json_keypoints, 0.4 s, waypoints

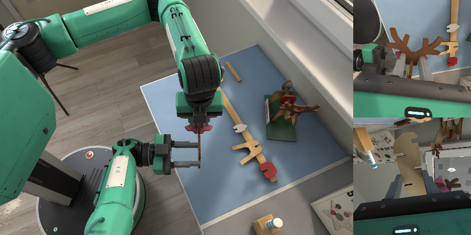R 569 132 131, 97 24 1, -24 97 0, 45. L 561 202 201, 2 0 -100, 97 25 2, 29. Base. Camera 612 -102 798, -17 45 -88, 96 26 -6
{"right": {"points": [452.6, 102.8, 130.6, 576.9, 100.4, 131.4, 561.2, 163.4, 131.6]}, "left": {"points": [558.9, 202.1, 321.2, 584.7, 208.0, 201.7, 537.7, 195.7, 200.8]}, "base": [0.0, 0.0, 0.000]}

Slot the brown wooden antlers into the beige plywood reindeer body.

{"right": {"points": [453.0, 102.3, 130.3, 576.1, 104.5, 131.1, 562.7, 158.3, 131.3]}, "left": {"points": [561.8, 193.1, 321.3, 581.6, 197.4, 201.4, 544.0, 187.7, 201.1]}, "base": [0.1, 0.9, -0.001]}
